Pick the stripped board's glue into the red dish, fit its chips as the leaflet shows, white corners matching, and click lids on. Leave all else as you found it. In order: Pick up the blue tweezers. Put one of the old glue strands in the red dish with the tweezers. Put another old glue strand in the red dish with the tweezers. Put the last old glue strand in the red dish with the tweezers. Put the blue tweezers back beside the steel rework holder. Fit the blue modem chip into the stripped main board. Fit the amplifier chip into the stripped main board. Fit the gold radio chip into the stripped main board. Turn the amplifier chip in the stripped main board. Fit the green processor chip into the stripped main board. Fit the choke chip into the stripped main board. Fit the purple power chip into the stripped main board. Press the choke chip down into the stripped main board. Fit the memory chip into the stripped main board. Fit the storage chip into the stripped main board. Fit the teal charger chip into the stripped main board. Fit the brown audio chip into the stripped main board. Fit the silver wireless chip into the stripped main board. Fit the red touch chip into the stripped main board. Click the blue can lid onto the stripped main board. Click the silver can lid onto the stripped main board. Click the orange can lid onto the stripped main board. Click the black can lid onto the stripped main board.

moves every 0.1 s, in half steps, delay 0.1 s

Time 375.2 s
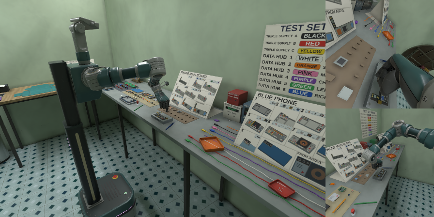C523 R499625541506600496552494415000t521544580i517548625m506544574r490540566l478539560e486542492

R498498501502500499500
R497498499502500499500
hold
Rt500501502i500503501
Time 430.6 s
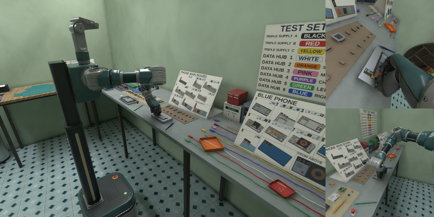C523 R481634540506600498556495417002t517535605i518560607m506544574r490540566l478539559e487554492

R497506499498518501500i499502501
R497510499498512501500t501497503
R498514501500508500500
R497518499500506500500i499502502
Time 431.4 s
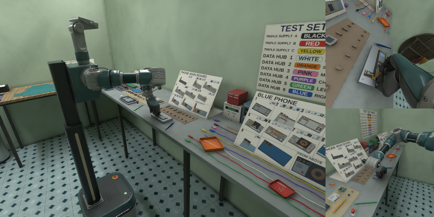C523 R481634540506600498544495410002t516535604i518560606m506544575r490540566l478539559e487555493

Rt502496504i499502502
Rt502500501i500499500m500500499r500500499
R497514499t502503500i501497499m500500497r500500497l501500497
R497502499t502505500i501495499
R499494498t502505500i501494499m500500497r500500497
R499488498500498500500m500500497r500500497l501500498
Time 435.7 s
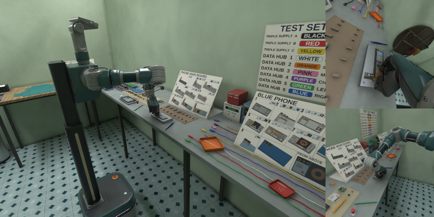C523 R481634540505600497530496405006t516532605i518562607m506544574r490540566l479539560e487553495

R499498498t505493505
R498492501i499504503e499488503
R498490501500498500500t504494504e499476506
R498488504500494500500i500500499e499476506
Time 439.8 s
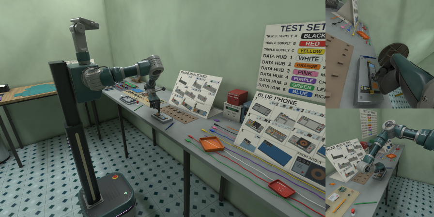C523 R485626536512591460524458412000t523545581i517550625m506544575r490540567l478538563e482542516

R498512504498502501500r500500499
R497514507i500502501
R498512504i500502501
R497510502
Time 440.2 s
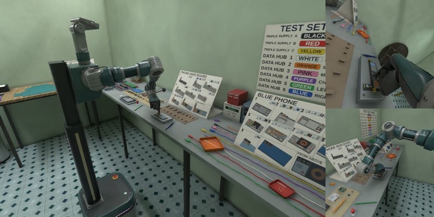C523 R484629537511591459523458412000t521544580i518547624m506543575r490540566l478539559e482545518

R497508499
R498506501
hold
hold
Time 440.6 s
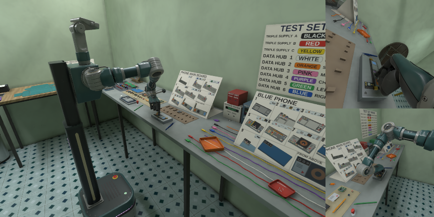C523 R485630537511591459523458412000t521544580i518548625m506543575r490540566l478539559e482546518

R497500499
hold
R499500498i499500500
hold
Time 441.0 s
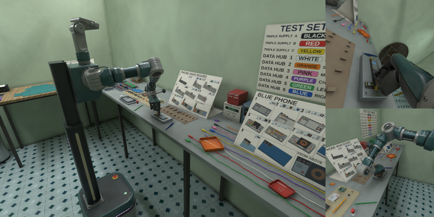C523 R485630537511591459523458412000t521544580i517548625m506543575r490540566l478539559e482546518

hold
hold
hold
hold
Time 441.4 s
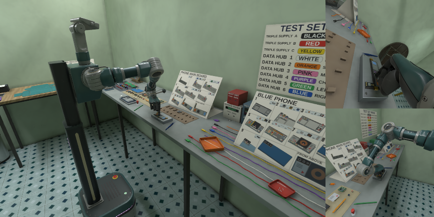C523 R485630537511591459523458412000t521544580i517548625m506543575r490540566l478539559e482546518

Ri500499500
hold
hold
R497500499
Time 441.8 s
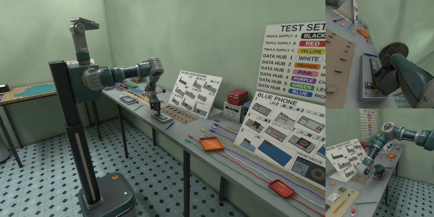C523 R485630537511591459523458412000t521544580i517548625m506543575r490540566l478539559e482546518

hold
R497498499
hold
R497496499
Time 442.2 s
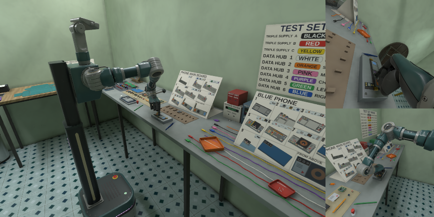C523 R485630536511591459523458412000t521544580i517548624m506543575r490540566l478539559e482546518

R497494499
R498488501504498500500
R504482502511492503500
R514480503519486504500
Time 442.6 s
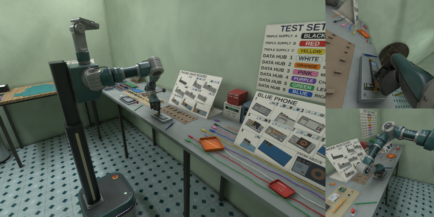C523 R485628537512592463525461412000t521544580i517547624m506543575r490540566l478539559e483543516

R526484507526480507500
R535490511530476510500
R538494512531476511500i500501500
R538496512530478510500
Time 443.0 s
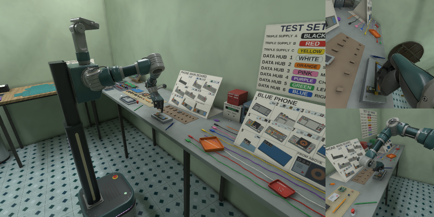C523 R492626539510598483541480411000t521544580i517547624m506543575r490540566l478539559e484538504

R539494513527480509500i500501500
R531494511519484507500i500499500
R513496506509492504500i500497499
Ri500499500
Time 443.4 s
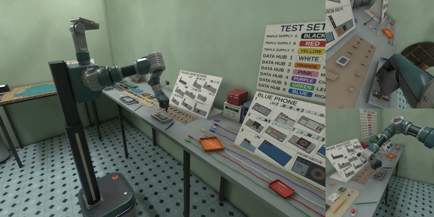C523 R498625542505600497551495414000t521544580i517547624m506543575r490540566l478539559e485536496

Ri500501500
hold
hold
Rt499500508i498511503
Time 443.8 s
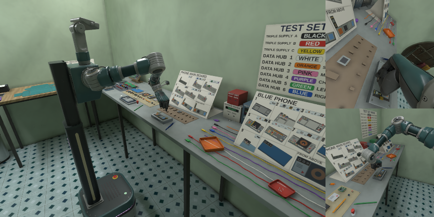C523 R498625542506600497551495414000t521544580i518546624m506543575r490540566l478539559e485536496

Rt498493528i497530505
Rt495469543i496546503
Rt495451535i499545499l501500500
Rt496452516i500535495
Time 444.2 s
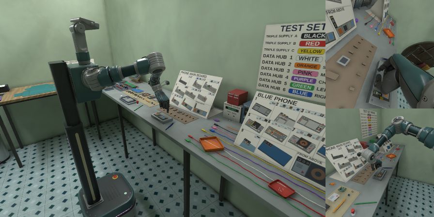C523 R498625542506600497551495414032t517518623i514587628m506543575r490540566l478539559e485536495

hold
Rt499487497
hold
hold
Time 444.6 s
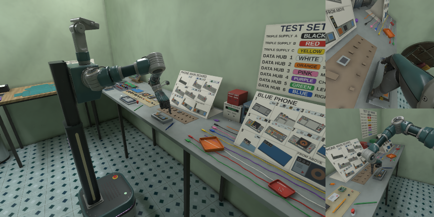C523 R498625542506600497551495414070t515488623i515603625m506543575r490540566l479539559e485536495

Rt500499500
hold
hold
hold
R505500504t500505502i500495501
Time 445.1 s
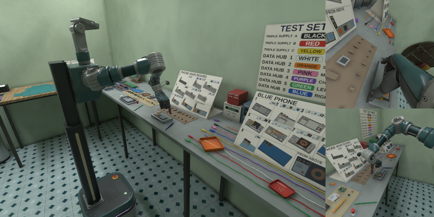C523 R498625542506600497551495414071t515487623i515603624m506543575r490540566l479539559e485536496

R515502509t500510502i500489501
R529502517503500501500t500511501i500488500
R542504521t500511500i500493499
R551504525503498501500t500509497i500493491
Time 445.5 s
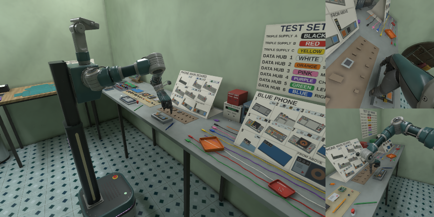C523 R504626544505600498551496414052t515499625i515590625m506543575r490540566l479539559e485537497

R553506528503498501500t500510491i501489483
R545502526t501513483i501489483
R531502519503500501500t501510485i502491490
R515500509t501510490i501497497
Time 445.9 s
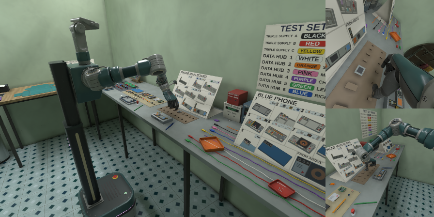C523 R513627549504600499552497414031t516514610i516577608m506543575r490540566l479539559e485540500

Rt500505497i500496500
Rt500503499i500496500
Rt500504500
Rt500502500i500499500
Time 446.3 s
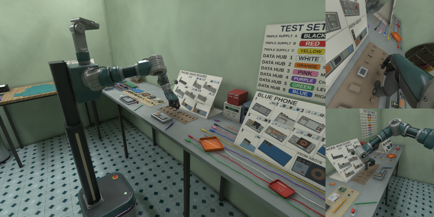C523 R514627550504600500552498414023t516520607i517572608m506543575r490540566l479539559e485540500

Rt500504499i501496499m500500499r500500499l500500499
Rt500499500i500499500r501500500l501500500
R502500503t500501499i500497499
R511504510t501500500i500501500r500500501l500500501
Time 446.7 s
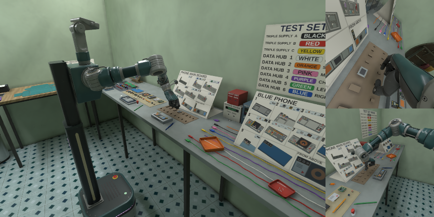C523 R515627550504600500552498414020t516522606i517570607m506543574r491540566l479539559e485540501

R521512518m500500501
R528518522
R528520522
R521518518
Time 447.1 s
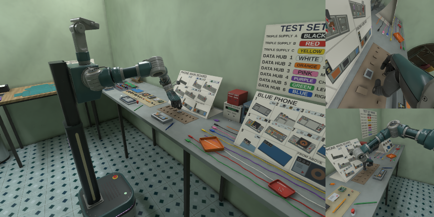C523 R520631554504600500552498414019t517523606i517570607m506543575r490540566l478539560e485543506

R510514508
hold
hold
hold
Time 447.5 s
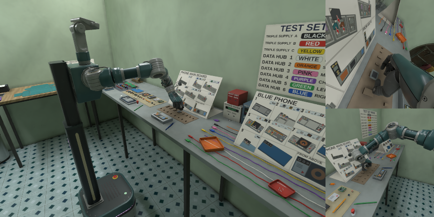C523 R522633555504600500552498414019t517523606i517570607m506543575r490540566l478539560e485545507

R502506503499500498500
R506514506
R506520506e501526509
R503518505e501526502
